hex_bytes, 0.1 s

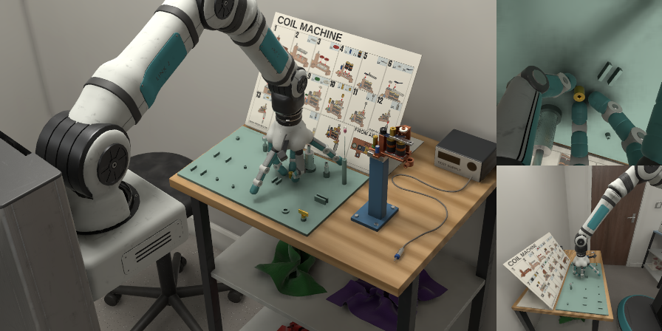R 28 1147 1530, 0 100 0, -41 0 91, 21, tips 0 -19 146, 113 -37 129, 11 15 147, -11 15 146, -113 -37 129. Base. Camera 1162, -4 59 81, 100 6 0

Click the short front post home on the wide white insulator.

800800800800800800E768008208008008008007EC7E57FF80E7E6800800800800800800800
